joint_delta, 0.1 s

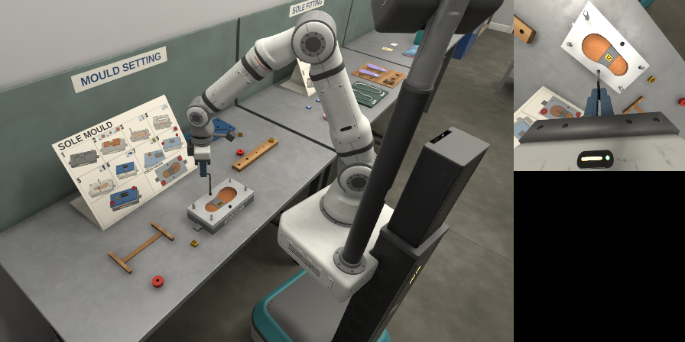R joints -40 22 114 0 43 -18, 420 298 149, 0 0 -100, -84 54 0, 4. Torso joints 478. Base. Camera -323 750 885, 56 -52 -64, -64 -77 6

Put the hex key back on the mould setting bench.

R499491497500511490501 B500500500
